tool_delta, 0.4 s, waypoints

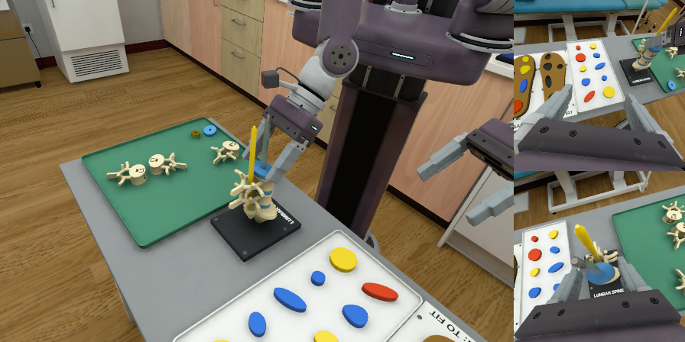R 33 364 466, -50 79 -36, -57 1 82, 64. L 313 316 360, -72 65 -24, -27 5 96, 94. Base. Camera 532, 4 63 77, 100 -6 0

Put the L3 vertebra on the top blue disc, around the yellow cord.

R489503482500499500497 L500500500500500500500 B500500500
